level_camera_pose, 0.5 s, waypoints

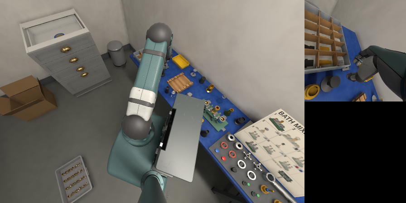R 118 754 776, 8 100 3, 20 -4 98, 40, tips 15 20 124, 22 75 125, 4 75 125. Base. Head -71 62. Camera 856, 0 88 47, 100 0 0
R530688444508600503520496598040t500500500i500500500m500500500 B500500500 E500500

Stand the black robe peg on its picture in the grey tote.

R536690438500600500533500594040 E501500
